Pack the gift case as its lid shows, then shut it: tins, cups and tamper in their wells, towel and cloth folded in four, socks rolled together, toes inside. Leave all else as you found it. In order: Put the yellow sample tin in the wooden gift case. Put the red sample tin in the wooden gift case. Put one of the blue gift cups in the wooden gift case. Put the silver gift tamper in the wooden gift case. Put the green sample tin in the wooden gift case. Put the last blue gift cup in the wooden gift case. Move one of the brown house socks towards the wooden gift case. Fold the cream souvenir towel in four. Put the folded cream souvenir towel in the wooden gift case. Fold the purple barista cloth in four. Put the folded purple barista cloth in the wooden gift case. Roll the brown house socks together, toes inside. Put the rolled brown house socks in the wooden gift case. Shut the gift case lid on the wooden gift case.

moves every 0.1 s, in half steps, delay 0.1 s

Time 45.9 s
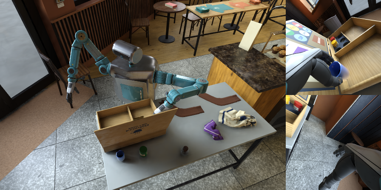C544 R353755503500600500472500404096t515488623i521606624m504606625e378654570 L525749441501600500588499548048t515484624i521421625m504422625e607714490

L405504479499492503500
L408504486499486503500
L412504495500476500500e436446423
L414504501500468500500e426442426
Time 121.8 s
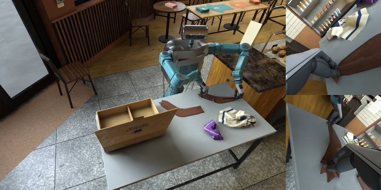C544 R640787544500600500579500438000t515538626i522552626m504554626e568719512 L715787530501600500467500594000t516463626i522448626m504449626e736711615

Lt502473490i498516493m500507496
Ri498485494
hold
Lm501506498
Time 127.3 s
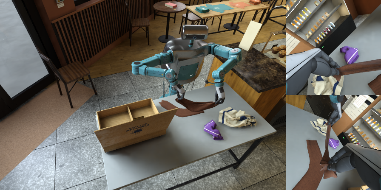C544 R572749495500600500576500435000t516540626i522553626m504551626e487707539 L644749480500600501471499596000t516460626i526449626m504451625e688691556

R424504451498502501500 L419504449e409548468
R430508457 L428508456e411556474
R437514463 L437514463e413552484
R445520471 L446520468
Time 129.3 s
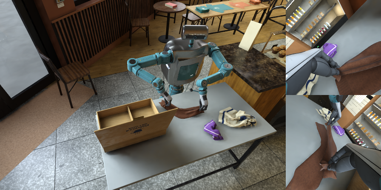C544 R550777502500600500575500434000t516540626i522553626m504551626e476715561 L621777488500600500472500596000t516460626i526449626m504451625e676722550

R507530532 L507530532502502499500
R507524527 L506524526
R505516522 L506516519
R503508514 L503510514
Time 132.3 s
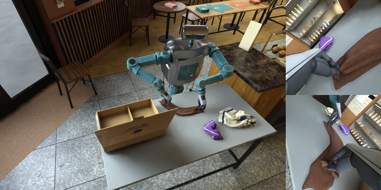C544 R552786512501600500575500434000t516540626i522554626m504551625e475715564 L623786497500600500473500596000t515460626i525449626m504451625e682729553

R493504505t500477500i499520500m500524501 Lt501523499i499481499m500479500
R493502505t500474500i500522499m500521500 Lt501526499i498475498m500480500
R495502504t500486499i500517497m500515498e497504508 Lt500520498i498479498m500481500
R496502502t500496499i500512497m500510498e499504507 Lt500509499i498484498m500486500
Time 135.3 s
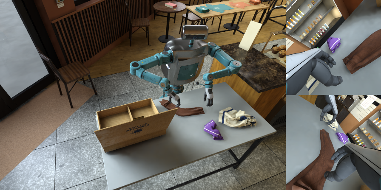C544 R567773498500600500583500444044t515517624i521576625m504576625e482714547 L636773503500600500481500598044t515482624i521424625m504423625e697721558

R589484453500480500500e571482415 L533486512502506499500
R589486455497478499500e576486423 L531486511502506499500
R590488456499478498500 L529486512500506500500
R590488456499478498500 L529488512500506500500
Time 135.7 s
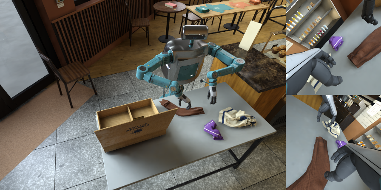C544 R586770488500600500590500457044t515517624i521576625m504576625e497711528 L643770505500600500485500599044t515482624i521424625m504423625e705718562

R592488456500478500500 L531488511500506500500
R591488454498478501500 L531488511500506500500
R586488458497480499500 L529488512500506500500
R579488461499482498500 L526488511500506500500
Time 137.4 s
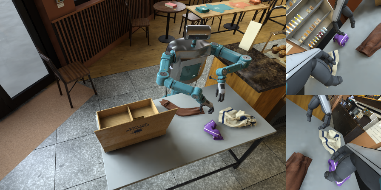C544 R623765472500600500598500481044t515517624i521576625m504576625e540711509 L659765508501600499493501600044t515482624i521424625m504423625e724716569

B526546500
B523541500
B517530500
B509517500
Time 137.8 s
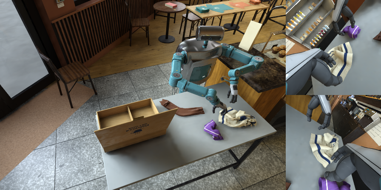C544 R649766467500600500598500482044t515517624i521576625m504576625e563711505 L686766503500600500492501600044t515482624i521424625m504423625e747716566

hold
hold
L498500501
hold
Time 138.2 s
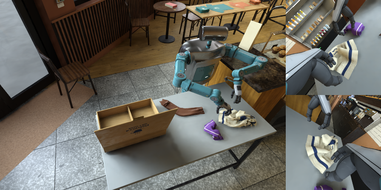C544 R654765466500600500598500482044t515517624i521576625m504576625e568711504 L690765503500600499492501600044t515482624i521424625m504423625e752716565

hold
hold
hold
L501510497500502500500t500495500i500505500m500505500
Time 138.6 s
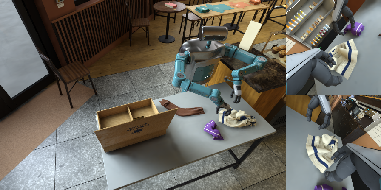C544 R654765466500600500598500482044t515517624i521576625m504576625e568711504 L690765503500600499492501600044t515482624i521424625m504423625e752716565

L501522493500504500500
L504536488500508500500i500505500m500505500
L505546485500510500500t500496500i500505500m500505500
L506554482500510500500t500496500m500504500
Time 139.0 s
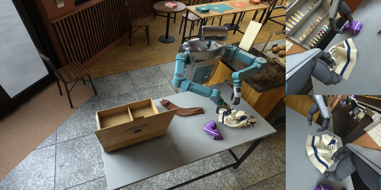C544 R654765466500600500598500482044t515517624i521576625m504576625e568711504 L690771501500600500497500600034t515478624i521430625m504429625e752718565

L506554482501512502500t500499500i500501500m500501500
L503546486500510500500t500495499i500504499m500502499
L503536490500506500500t500499500i500501500m500501500
L500528496t500496499i500503499e498508501
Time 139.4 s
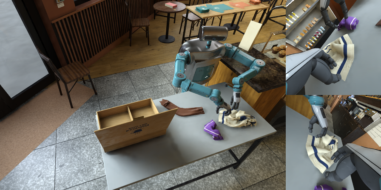C544 R654765466500600500598500482044t515517624i521576625m504576625e568711504 L691782498500600500504500600026t516474624i521434625m504432625e752724566

L502520499t500489497i500507498m500504499
L500516500t499500500i500499500m500500501
L500518500m500499500
L500514500
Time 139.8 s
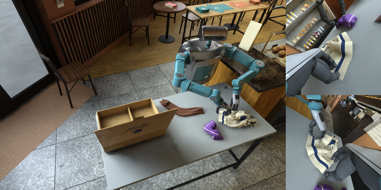C544 R654765466500600500598500482044t515517624i521576625m504576625e568711504 L692786497500600500505500600017t515468622i521438624m504434625e751726566

L500508500t500503501
hold
Lm500500501
Li500499501
hold
Lt501501500
Lt501498500i500503500m500503500
Lt500495500i500506500m500505500
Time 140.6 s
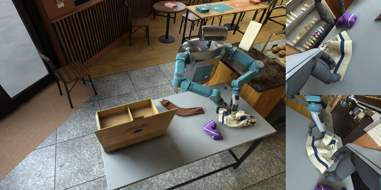C544 R654765466500600500598500482044t515517624i521576625m504576625e568711504 L692787497500600500505500600025t515474624i521434626m504433625e751727566

Lm500505500
Lt500496500i500506500m500505500
Lt500496500i500506500m500505500
Lt500496500i500506500m500505500
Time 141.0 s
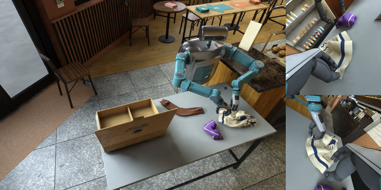C544 R654765466500600500598500482044t515517624i521576625m504576625e568711504 L692787497500600500505500600014t515469624i521440626m504439625e751727566

Lt500496500i500507500m500505500
Lt500496500i500507499m500505500
Lt500495500i500507499m500505500
Lt500495500i500506499m500505500
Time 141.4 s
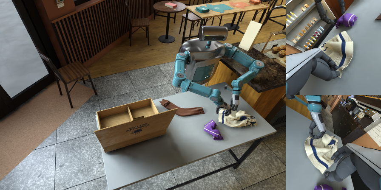C544 R654765466500600500598500482044t515517624i521576625m504576625e568711504 L692787497500600500505500600003t515464625i521448626m504446625e751727566

Lt500494500i500505499m500505500
Lt500493500m500506500
Lt500493498i500505498m500502499
Lt501484494i499511496m500505497
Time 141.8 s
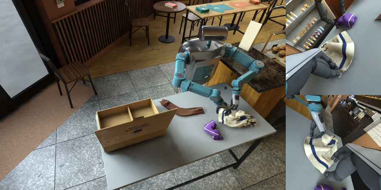C544 R654765466500600500598500482044t515517624i521576625m504576625e568711504 L692787497500600500505500600000t515464626i521449626m504450626e751727566

Lt502476491i498515494m501507496
Lt502474490i497516493m501508496
Li497515493
hold
hold
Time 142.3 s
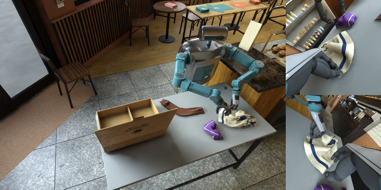C544 R654765466500600500598500482044t515517624i521576625m504576625e568711504 L692787497500600500505500600000t515464626i523452625m505450625e751727566

hold
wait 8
L501500502
L501494502
L501484502
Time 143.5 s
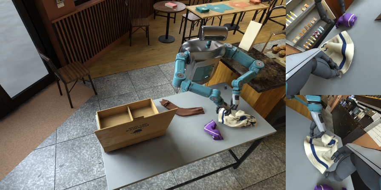C544 R654765466500600500598500482044t515517624i521576625m504576625e568711504 L692787497500600500505500600000t515463626i523452625m505450626e751727566

L503474503
L508468508
L512464513500498500500
L520460522500496500500
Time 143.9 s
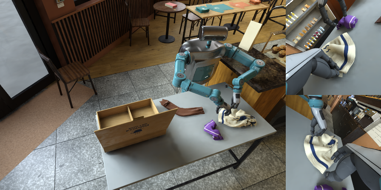C544 R654765466500600500598500482044t515517624i521576625m504576625e568711504 L692782498500600500504500600000t515462625i523452625m505450626e752725567

L530460531500494500500
L534460536500494500500e532472535
L537460537500494500500e533468538
L537464537500492500500e529476540
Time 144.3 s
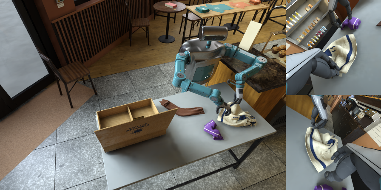C544 R654765466500600500598500482044t515517624i521576625m504576625e568711504 L698774504500600499501501600000t515462625i523452625m505450626e758720573

L539468536502492499500
L539474538502492499500
L538480539500490500500
L536482535500490500500
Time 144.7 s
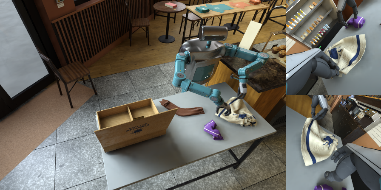C544 R654765466500600500598500482044t515517624i521576625m504576625e568711504 L706767512500600500495500600000t515462625i523452625m505450626e764716582

L533484532502490499500
L525488524502492499500
L517494515
L507498506
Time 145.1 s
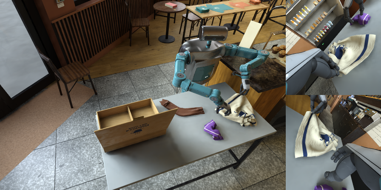C544 R654765466500600500598500482044t515517624i521576625m504576625e568711504 L713763519500600500488500599000t515462625i523452625m505450626e768714590

hold
hold
L500500500500498500500
hold
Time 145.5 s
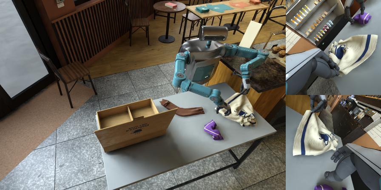C544 R654765466500600500598500482044t515517624i521576625m504576625e568711504 L714763520500600500488500599000t515462625i523452625m505450626e768714591

R501500502t500502501i500498501m500497500
R504504516500504500500t500505501i500496501m500495500
R508510531500510500500t500505500i500496500m500495500
R516518554500518500500t500505500i500494500m500495500
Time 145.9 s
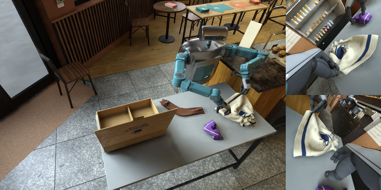C544 R654766469500600500598500479038t515520625i521573626m504573625e568711504 L714763520500600500487500599000t515462625i523452625m505450626e768714591

R522526573500522500500t500505500i500495500m500495500
R525530583500524500500i500496500m500497500
R524532579500526500500t500505499i500496499m500498499
R520538563500522500500t500502500i500499500m500499500
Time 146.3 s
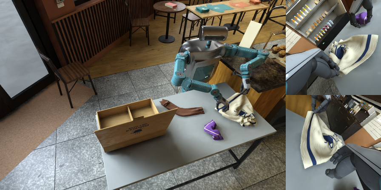C544 R659772484500600500593500464027t516525625i521568626m504568625e566708505 L714763520500600500487500599000t515462625i523452625m505450626e768714591

R515544546502516499500
R510546529502512499500i500501500
R508542518500510500500
R505534511e510518498
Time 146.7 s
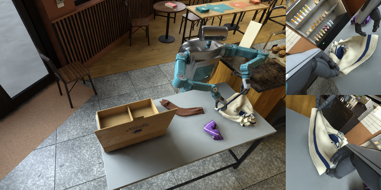C544 R662780492500600500589500454025t516527625i521567626m504567625e569713504 L714763520500600500487500599000t515462625i523452625m505450626e768714591

R502524504e504510498
R498520501e502510499
R500518500e502510499
R500514500
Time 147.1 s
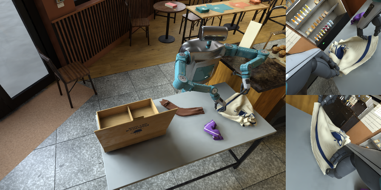C544 R662786494500600500588500452025t516526625i521567625m504567625e571716504 L714763520500600500487500599000t515462625i523452625m505450626e768714591

R500508500m500501500
R499506498m500501500
Rt500499500
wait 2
Rt500505500i500496500m500496500
hold
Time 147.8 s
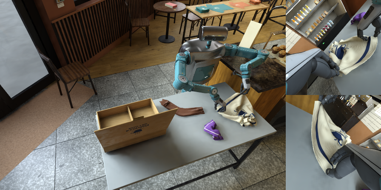C544 R662787494500600500588500452025t515527624i521567625m504567625e571717504 L714763520500600500487500599000t515462625i523452625m505450626e769714591

Rt500505500i500496500m500496500
Rt500505500i500496500m500496500
Rt500505500i500496500m500496500
Rt500505500i500496500m500496500
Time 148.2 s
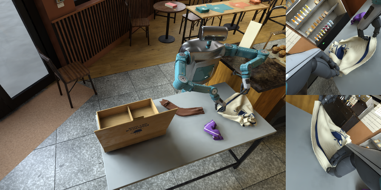C544 R662787494500600500588500452015t515531625i521561625m504561625e571717504 L714763520500600500487500599000t515462625i523452625m505450626e769714591

Rt500506499i500495500m500496500
Rt500506499i500495500m500495500
Rt500506500i500495500m500495500
Ri500495500m500495500
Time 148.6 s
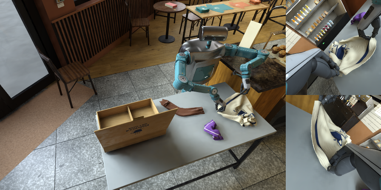C544 R662787494500600500588500452005t515536624i521556626m504556625e571717504 L714763520500600500487500599000t515462625i523452625m505450626e769714591

Rt500505500i500494500m500495500
Rt500501499i500494499m500495500
Ri500492498m500494500
Ri500496499m500494500
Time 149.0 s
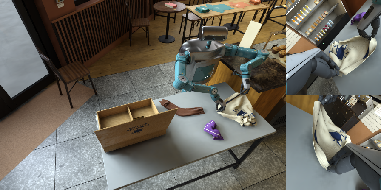C544 R663787494500600500588500452001t515537625i521553626m504552626e571717504 L714763520500600500487500599000t515462625i523452625m505450626e769714591

Rt501513497i499493498m500498499
Rt502521494i498489496m500498497
Rt503527491i498485494m500496496
hold
Rm501492496
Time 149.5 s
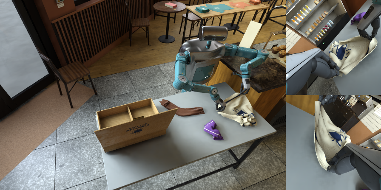C544 R662787494500600500588500452000t514536625i521551626m503552626e571717504 L714763520500600500487500599000t515462625i523452625m505450626e768714591

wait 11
R498502501
R498498501 L501498497500502500500
R497486499 L500494496
R497474499t502526490i497485493 L500490494500504500500
R497464499499502498500m501491495 L498488494498504501500
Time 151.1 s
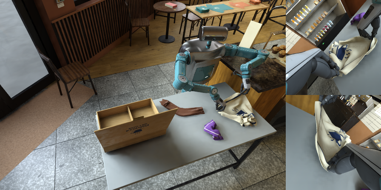C544 R662786494500600500588500452000t515537626i522551626m504553626e571716504 L714763520500600500488500599000t515462625i523452625m505450626e769714591

R497460499 L500486494498504501500
R494448496496504495500i493489495 L501478491494506500500e503486507
R492438497494508492500 L502468488489508500500
R491428495493512488500i494487494 L502460488487508499500
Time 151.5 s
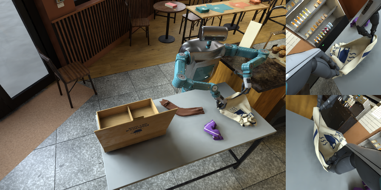C544 R662778493501600499587499451000t515536626i527548625m505554627e568712504 L714760518500600499491501600000t515462625i523452625m505450626e769712591

R491426495490512487500e471470510 L501458487485508500500
R491422493490514487500i499485494 L501456487482510499500
R489422494490514487500 L503454486482510499500
R489424494490512487500 L503456486483508501500
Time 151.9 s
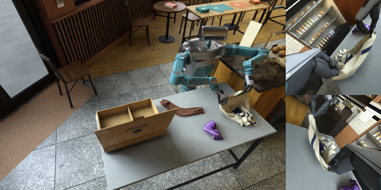C544 R660763492510599492582488444000t512537625i519550625m505554626e562706506 L714751515500599488497512599000t514462625i523452625m505450626e770710594

R491422493489512485500i495488494 L503454486483508501500
R494422496489510485500i494489495e479474511 L503448490480506499500
R495422498487508484500e481472512 L502440495478506500500
R497422499484508483500 L503436497477504503500
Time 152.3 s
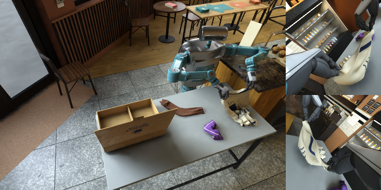C544 R658744490520596482574473438000t514537625i524548625m505554627e557701509 L715739511499596473504527596000t514462625i523452625m505450626e770709597

R497424499484506483500 L501432497476504504500
R497424499484504483500 L502430499475502502500
R497422497484504483500 L502430499477502501500e501482519
R497424499484504483500 L502430499477502501500
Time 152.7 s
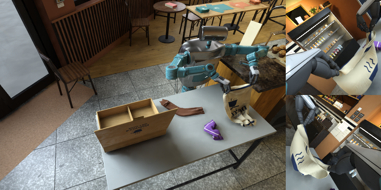C544 R658727490531590470566457439000t514537625i524549625m505554627e553698511 L715725510496590457506544590000t514462625i523452625m505450626e772707602

R500424500484504483500 L502430499475504502500
R500424500484506483500e494480507 L502432499477504501500
R498422501484504483500e496478510 L502430499479502502500
R495422504486502486500e491480510 L502426504481502501500
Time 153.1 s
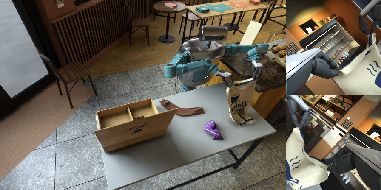C544 R658712489540583460559444442000t514537625i524549625m505554627e551694513 L715711510495582443507557582000t514462625i523452625m505450626e772704606

R496424506489502489500e497476510 L499426507484500502500
R497424510490502491500e500470511 L497424510486500502500
R496422512492500490500 L496422512487500501500
R494422511492500490500 L496422512487500501500
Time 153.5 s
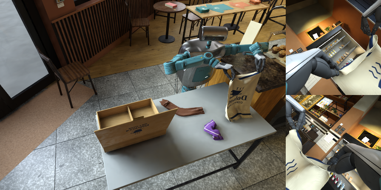C544 R657693490547573451551432447000t514537625i524549625m505554627e550688515 L715693510493573432507568573000t514462625i523452625m505450626e772701606

R496424510492500492500 L496426510490500502500
R496428510492500492500 L496428510490500502500
R496434510492500492500e500478511 L497432510489500500500
R497450508493500494500e500480511 L497450508491500499500e496480500
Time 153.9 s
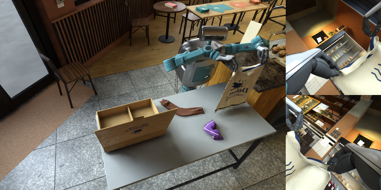C544 R657676492552568447547426451000t514537625i524549625m505554627e551683517 L715676513492567427506574567000t514462625i523452625m505450626e771696605

R500468504 L498468505
R501484502497500499500 L501486502498500501500
R500496500 L500496500
hold
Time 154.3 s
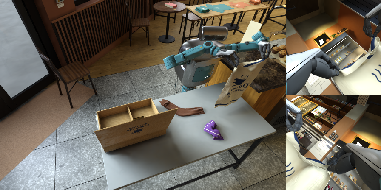C544 R656668494553564445545423454000t514537625i524549625m505554627e551680518 L714668514493564424507576564000t514462625i523453625m505450626e770693605

L500500500
hold
hold
R500502500
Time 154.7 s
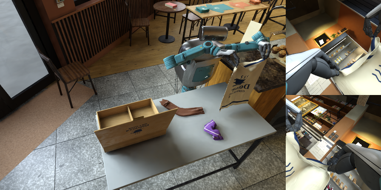C544 R656668493553564445545423454000t514537625i524549625m505554627e551680518 L714668514492564424506577564000t514462625i523453625m505450626e770693605

hold
hold
hold
hold
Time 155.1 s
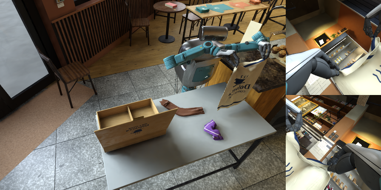C544 R656668493553564445545423454000t514537625i524549625m505554627e551680518 L714668514492564424506577564000t514462625i523453625m505450626e770693605

hold
hold
hold
hold
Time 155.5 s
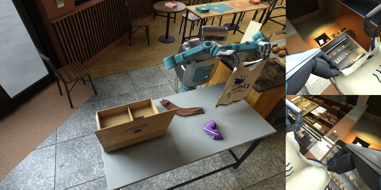C544 R656668493553564445545423454000t514537625i524549625m505554627e551680518 L714668514492564424506577564000t514462625i523453625m505450626e770693605

hold
hold
hold
hold
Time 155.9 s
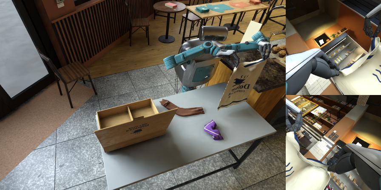C544 R656668493553564445545423454000t514537625i524549625m505554627e551680518 L714668514492564424506577564000t514462625i523453625m505450626e770693605

hold
hold
hold
hold
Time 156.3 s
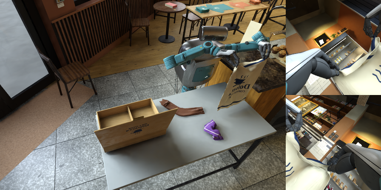C544 R656668493553564445545423454000t514537625i524549625m505554627e551680518 L714668514492564424506577564000t514462625i523453625m505450626e770693605

hold
hold
hold
hold
